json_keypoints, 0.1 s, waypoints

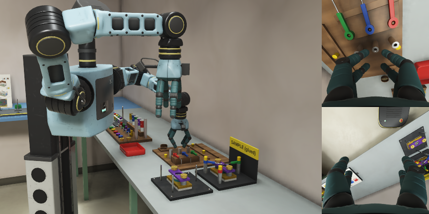R 389 -271 381, 0 0 -100, 0 100 0, 112, tips 19 -66 131, 19 66 131, -19 66 131, -19 -66 131. L 351 373 73, -3 10 -99, -96 -29 0, 25, tips 19 21 131, 19 -21 131, -19 -21 131, -19 21 131. Base. Camera 509 -1156 566, -16 97 -20, 99 16 1
{"right": {"points": [389.3, -270.6, 501.2, 389.1, -336.4, 381.2, 389.0, -204.7, 381.3], "thumb": [18.6, -65.9, 131.2], "index": [18.6, 65.7, 131.2], "middle": [-18.6, 65.7, 131.2], "ring": [-18.6, -65.7, 131.2]}, "left": {"points": [354.6, 360.7, 192.1, 329.2, 366.1, 72.7, 372.8, 379.2, 72.8], "thumb": [18.6, 20.7, 131.4], "index": [18.6, -21.0, 131.2], "middle": [-18.6, -20.9, 131.2], "ring": [-18.6, 20.7, 131.4]}, "base": [0.0, 0.0, 0.000]}

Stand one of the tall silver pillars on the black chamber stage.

{"right": {"points": [389.3, -271.2, 501.1, 389.2, -336.9, 381.0, 389.2, -205.2, 381.1]}, "left": {"points": [355.4, 360.5, 177.0, 330.0, 365.9, 57.7, 373.2, 378.1, 57.5], "thumb": [18.6, 20.7, 131.5], "index": [18.6, -20.2, 131.2], "middle": [-18.6, -20.3, 130.4], "ring": [-18.6, 20.2, 130.5]}, "base": [-0.3, 0.1, 0.000]}
